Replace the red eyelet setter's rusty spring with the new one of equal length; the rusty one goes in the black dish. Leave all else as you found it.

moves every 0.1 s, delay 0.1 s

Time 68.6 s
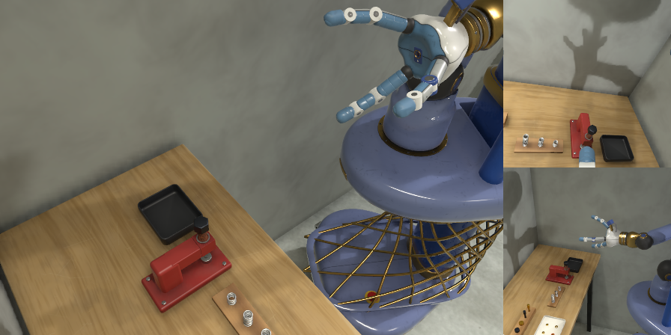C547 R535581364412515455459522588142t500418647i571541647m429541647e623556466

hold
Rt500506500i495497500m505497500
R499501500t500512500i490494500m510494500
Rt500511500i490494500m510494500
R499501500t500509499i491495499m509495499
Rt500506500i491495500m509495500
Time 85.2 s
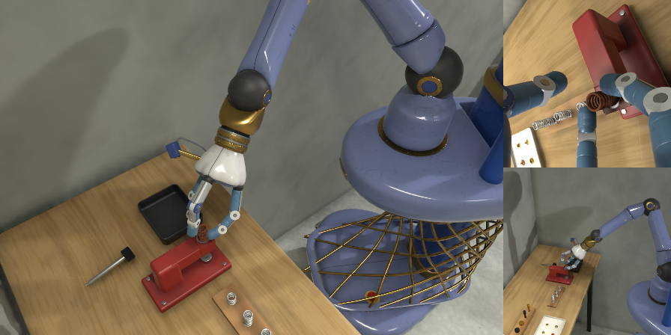C547 R480660365466571438534570562029t500472647i517509648m483510648e540572460

Ri495497499m505497499
Ri494497498m505497499
Ri494498498m506498499
R500498500m506499498
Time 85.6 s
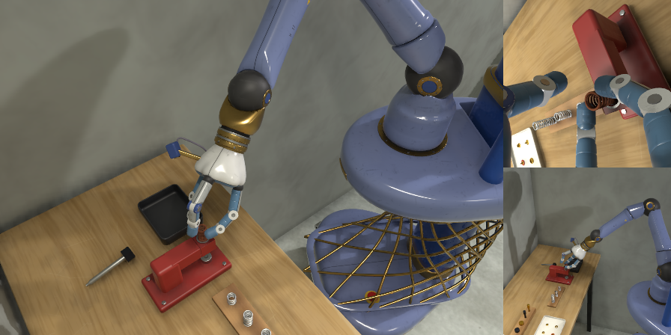C547 R480660365466571438534570562025t500472647i515507648m485507648e540572460

R500492500
R499487501
R495486506500501500500
R491489511500502500500
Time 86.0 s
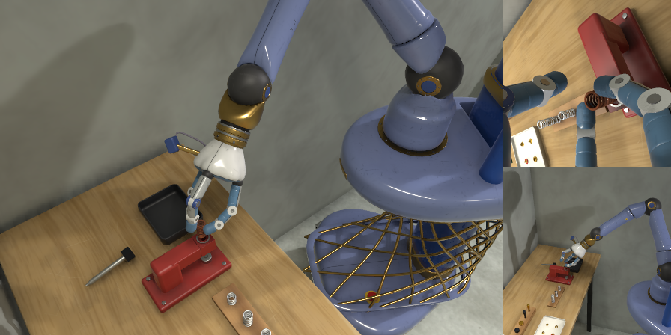C547 R479655366466571438534570562025t500472647i515507648m485507648e542571463

R484495517499503500500
R478501523499504500500
R474506529500504500500
R473509531500505500500
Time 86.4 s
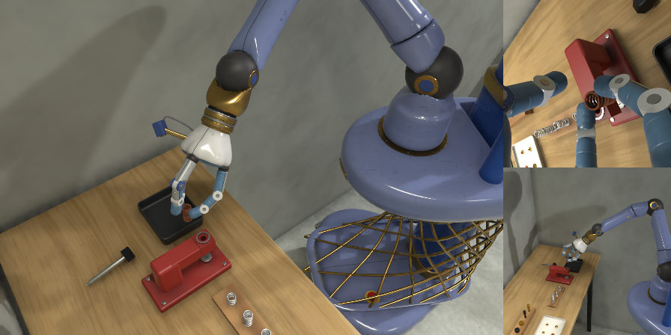C547 R470655375463571440537571560025t500472647i515507648m485507648e540576470

R474516530500505500500
R476522527500504501500
R480526521
R485527516501501500500
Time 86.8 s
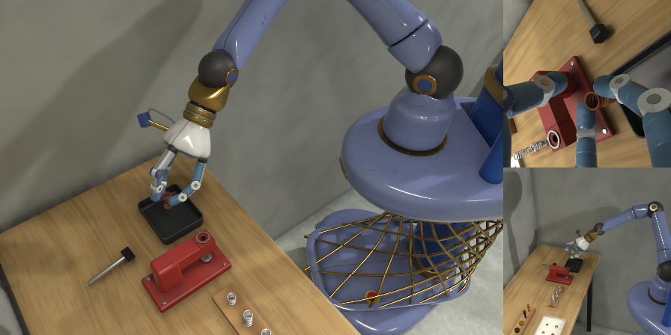C547 R460664386460570442540571558025t500472647i515507648m485507648e535584476

R490523511
R495516506
R498508503
hold
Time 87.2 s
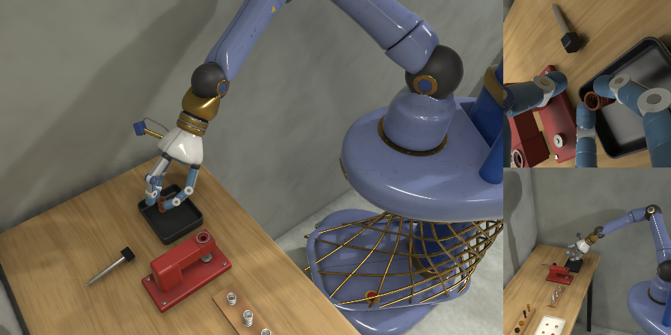C547 R457672389460571442541571558025t500472647i515507648m485507648e532589477

hold
hold
R500506501
R500513501
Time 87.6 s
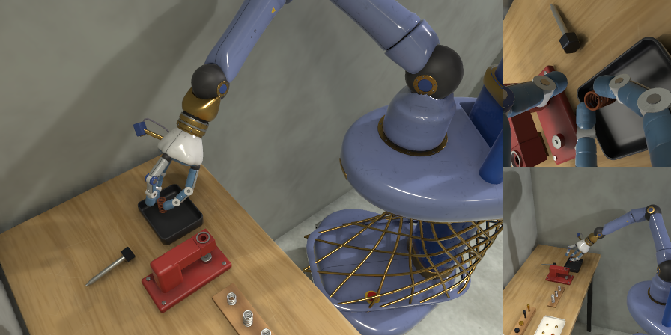C547 R457673389459571442541570558025t500472647i515507648m485507648e532589477

R500518500
R500519499
R500517500
R500512501
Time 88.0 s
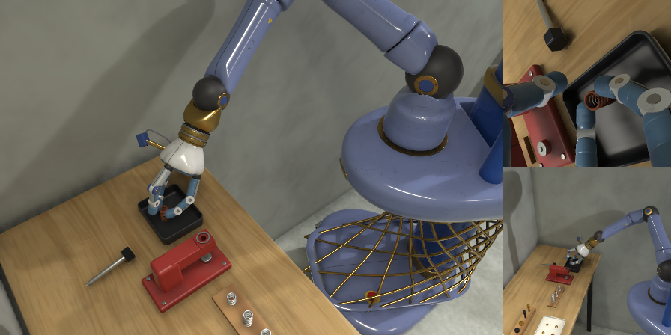C547 R457681389460571442541570558025t500472647i515507648m485507648e530592475

R500506500
hold
hold
hold
Ri497500499m503500499
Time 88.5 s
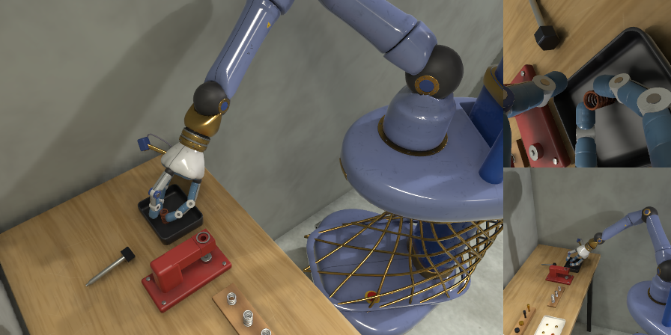C547 R457682389459571442541570558027t500471647i516506648m484507648e529592475

Ri499500500m501500500
Rt500499500i501501500m499501500
Rt500498500i502501500m498501500
Rt500497500i502502500m498502500
Rt500496500i502502500m497502500
Ri504503500m496503500
Rt500501500i507505499m493505499
Rt500503500i505505499m495504499
Rt500504500m497503499
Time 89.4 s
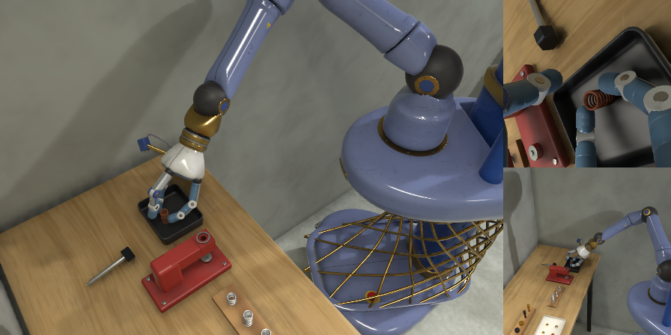C547 R457682389459571442541570558036t500469647i521510647m479511647e529592475

R501495500t500504500
R504488500t500503500i500501500
R507478500
R510468500t500501500e516481504
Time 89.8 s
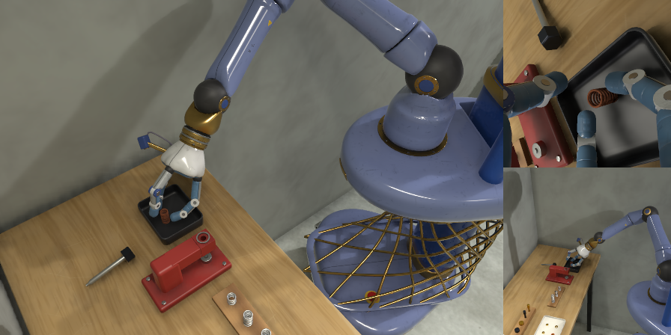C547 R458679390459571443541570558037t500473647i523513647m477513647e532589475

R512463498501500500500
R515462493503499500500
R518467486507497500500
R521475478511494500500
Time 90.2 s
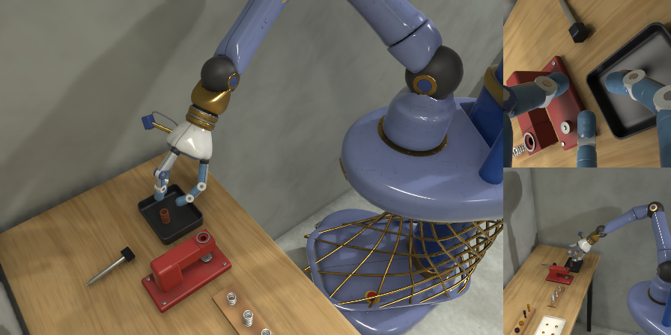C547 R463663388459573445540569561037t500474647i523513647m477513647e540577473

R523484469515492500500
R524493463518490499500
R525497459519488498500
R524498459519488497500
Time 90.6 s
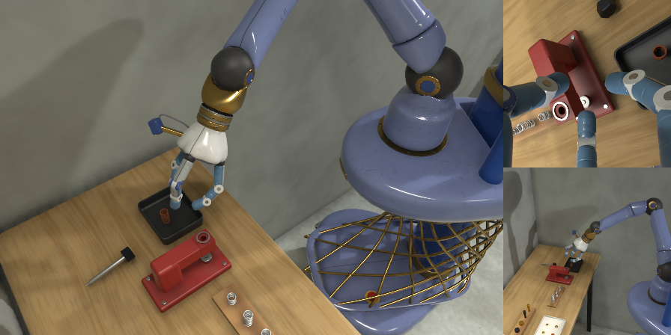C547 R474658375466584458531552580037t500474647i523513647m477513647e541570457

R525498459518488496500e490503456
R525499459517487495500
R525500459516486493500
R525502459515487492500
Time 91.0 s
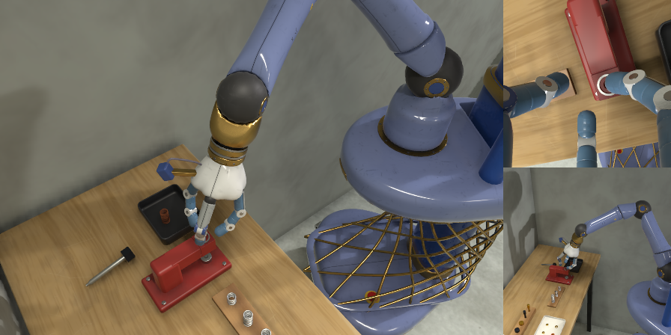C547 R485658358478595477515527595037t500474647i523513647m477513647e536574438

R525506460514488492500
R524512462512490491500
R520519467509493492500
R516524473506496493500
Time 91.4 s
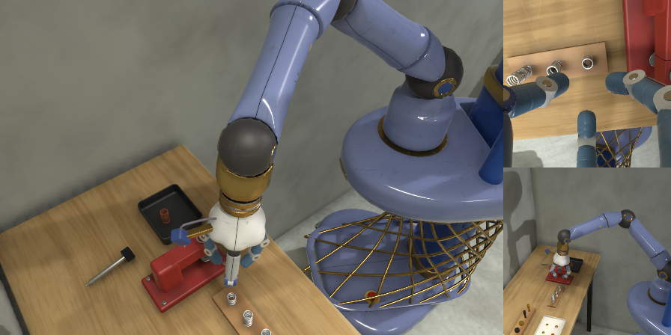C547 R496662342493600493501507600037t500474647i523513647m477513647e531586418

R513522479504498495500
R509517486503499497500
R505510492
R502504497
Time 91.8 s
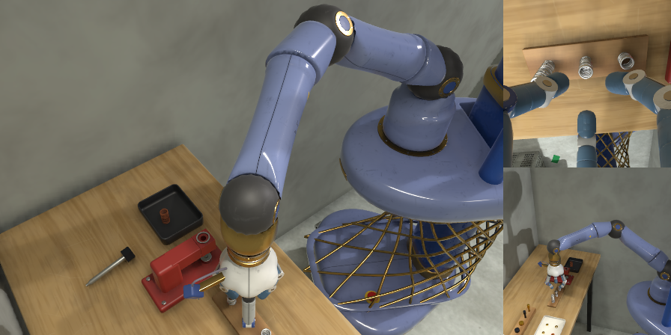C547 R502670334500600500498500600037t500474647i523513647m477513647e530593409

R500501500500501500500
hold
hold
R498507501500498500500t500501500i498499499m501500500
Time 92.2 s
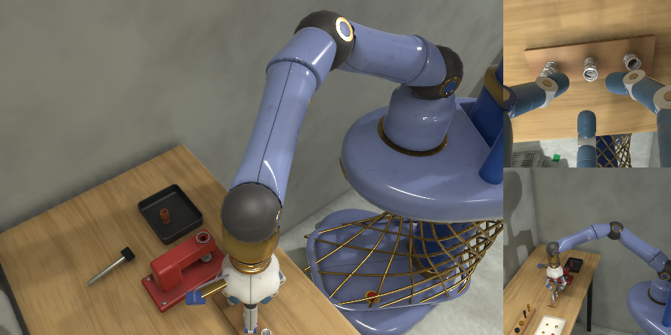C547 R502671334500600500499500600037t500474647i523513647m477513647e530593409

R497514502500496500500t500504499i494496498m505497498
R497519502500496500500t500502500i497498500m502499500
R498520502500497500500t500502499i497498499m503499499
R499519501t500506498i493496497m507496497
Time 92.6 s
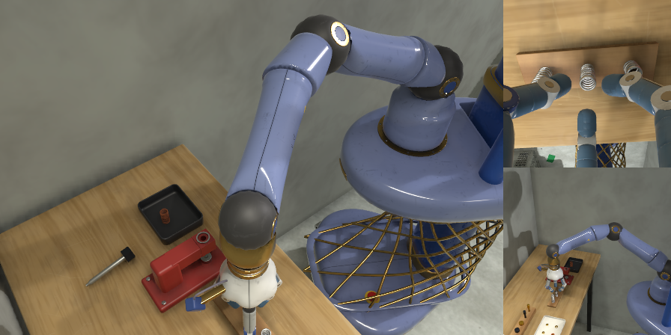C547 R501677334500600500494500600030t500476646i519511646m480511646e528597409

R500516500t500501500i499499500m501500500
R501508500t500503499i495497498m504498498
Rt500498501i504502502m497502502
Rt500501500i498499500m501499500
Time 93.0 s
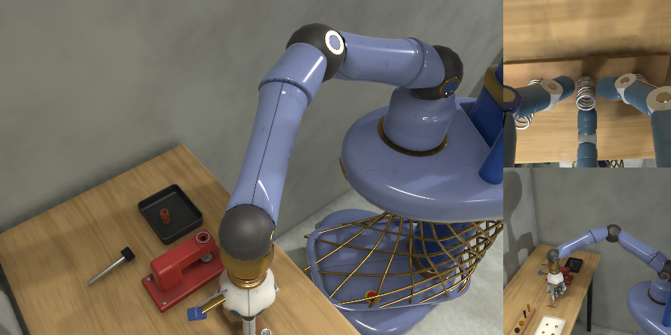C547 R501683334500600500493500600022t500479645i515509645m484510645e528599408

R500500500t500505499i494497498m505497498
Rt500500501i500500501m500500501
Rt500502502i498499502m501499502
Rt500502501
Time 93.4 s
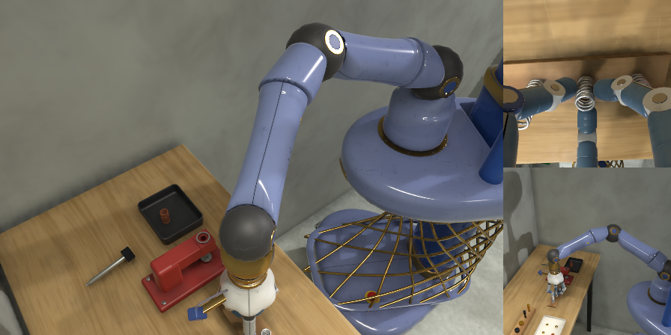C547 R501683334500600500494500600019t500481646i514508645m485509645e528599408

Rt500504500i497498501m502498501
Rt500506500i495497500m504498500
Ri495497500m505497500
Rt500501499i497498498m503499499
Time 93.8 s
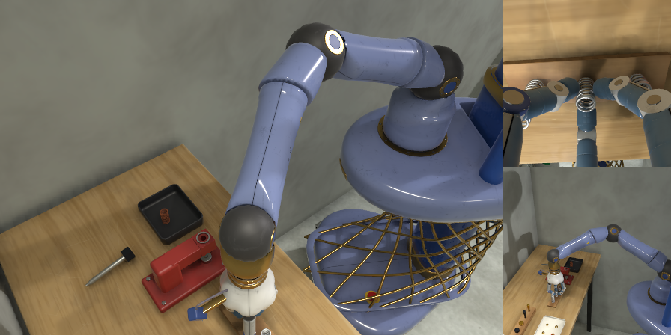C547 R501683334500600500494500600015t500485647i512507648m486508647e528599408

Rt500505497i492495495m508496496
Rt500509494i487493491m513493492
Rt500511494i486492491m514492491
Rm513492492
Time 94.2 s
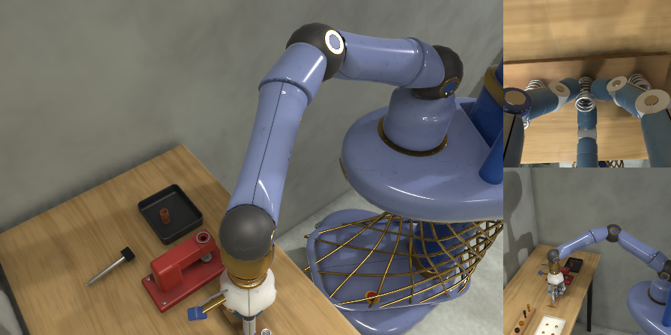C547 R501683334500600500494500600012t500485646i511506646m487508646e528599408

Ri487493492
Rm512492493
hold
hold
R500492500
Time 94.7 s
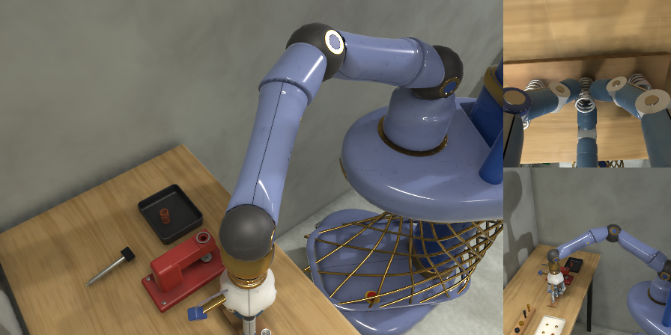C547 R501683334500600500494500600012t500485646i511506646m487507646e528599408

R500482500
R500471500
R500464501
R499461504
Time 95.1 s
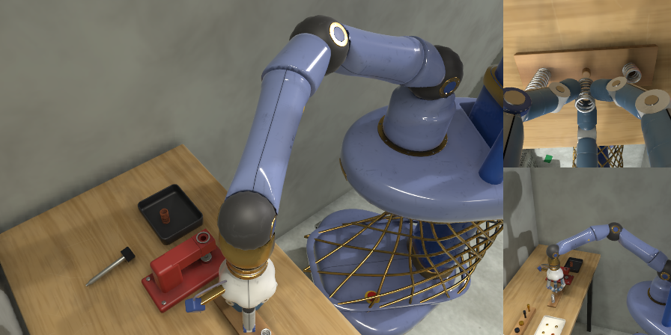C547 R501672334500600500494500600012t500485646i511506646m487507646e530594409

R496461507
R491469515
R486478523
R480486531
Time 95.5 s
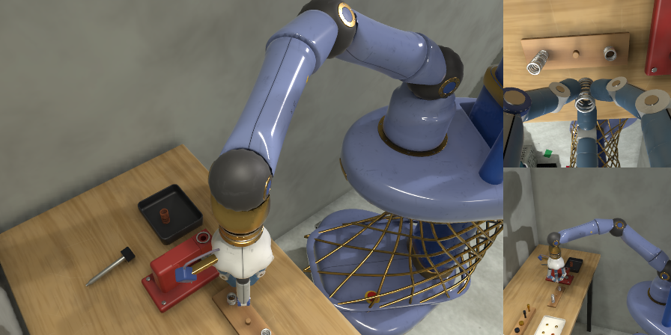C547 R497658340500600500494500600012t500485646i511506646m487507646e531588415

R477493536
R475496538
R476497538i487494493m511491493
R479500534
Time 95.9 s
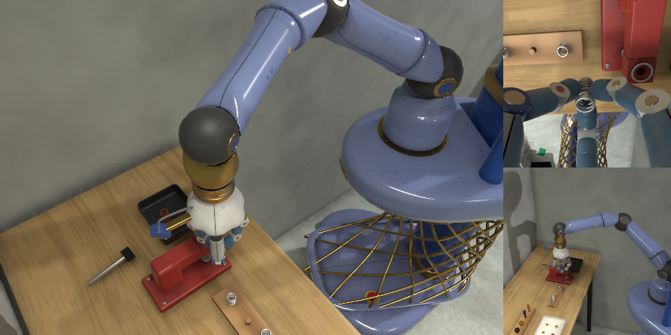C547 R486656356500600500494500600012t500485646i511506646m487507646e528586426

R482502529
R488506519t500509496i490494494m510493494
R494510510t500507497i492495496m508494495
R497507504
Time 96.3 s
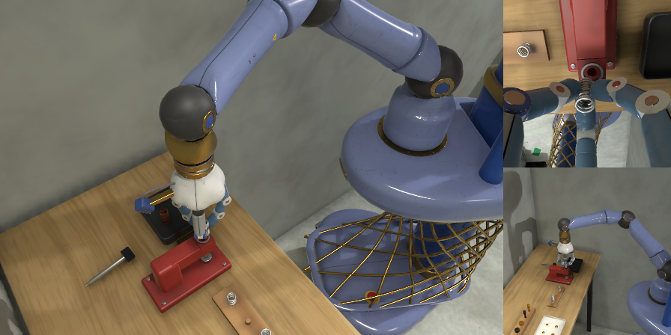C547 R481658365500600500494500600012t500485646i511506646m486507646e527586432

hold
hold
R501500499
hold
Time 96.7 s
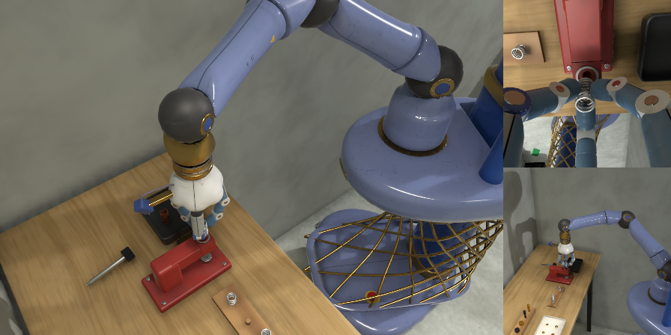C547 R480659365500600500494500600013t500485646i511506646m486507646e527587432

hold
R499503500
R498507501
R499508501
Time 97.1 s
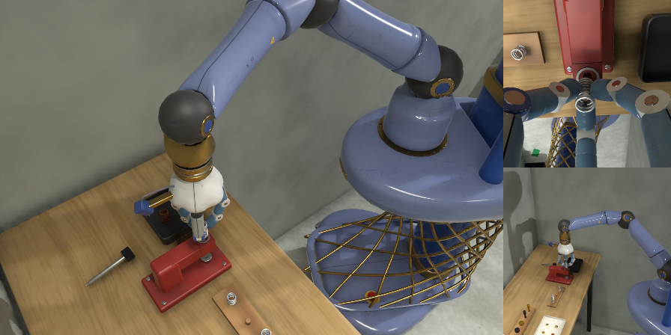C547 R480661365500600500494500600013t500485646i511506646m486507646e526587432

R499506501
R499505500
R500504500
R500502500
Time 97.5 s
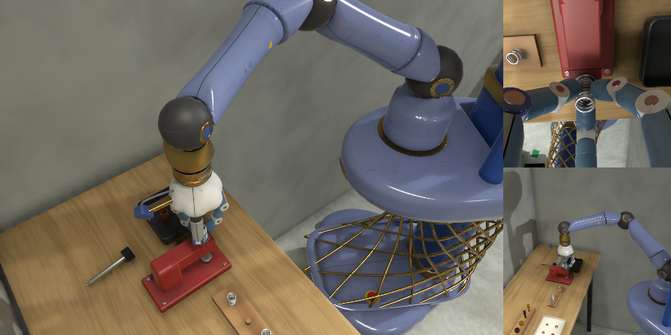C547 R480663365500600500494500600013t500485646i511506646m486507646e526588432

hold
R500500500m509495496
hold
Rt500506498i494496497m506496497
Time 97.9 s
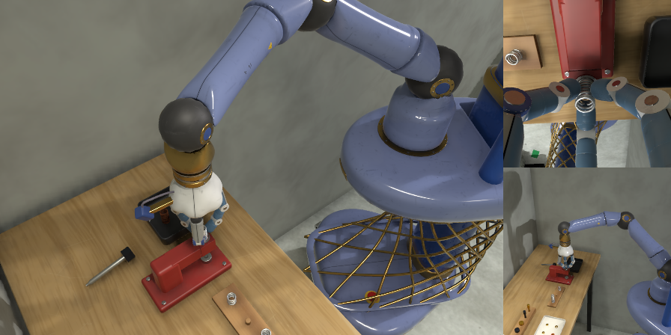C547 R480663365500600500494500600013t500485646i511506647m487507646e526588432

Rt500502499i498499499m502498499
Rt500499500i501500500m499500500
Rt500499500i501501500m499500500
Rt500498500i501501500m498501500
Rt500498500i502501500m498501500
Rt500494500i506504500m495503500
Rt500489500i511507500m491506500
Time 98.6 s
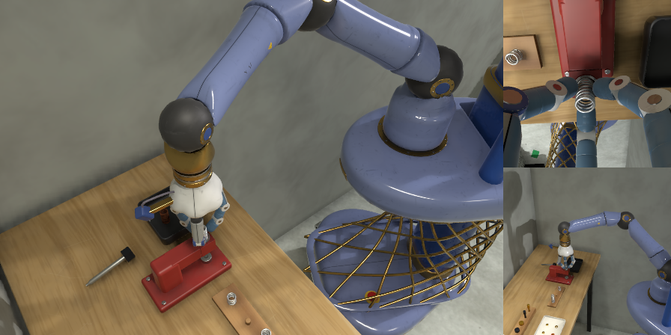C547 R480663365500600500494500600020t500481647i514508647m483509647e526588432

Rt500488500i513508500m490507500
hold
hold
Ri502501500
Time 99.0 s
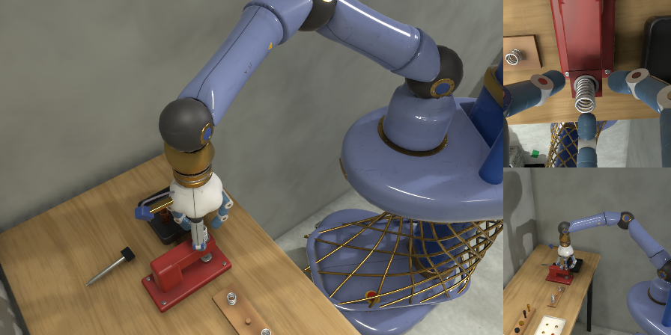C547 R480663365500600500494500600045t500469647i526515647m474515647e526588432

R500498500
R500492500
R500484500
R498479501499501501500
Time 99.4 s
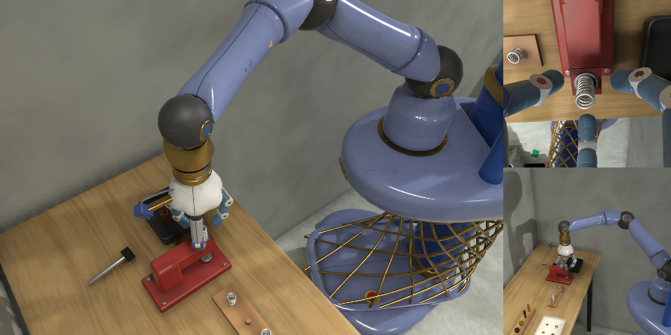C547 R480660365500600500494500600046t500469647i527516647m473516647e526587432

R495478503498504502500
R489486506496508504500
R483495508494511507500
R476502511491516509500
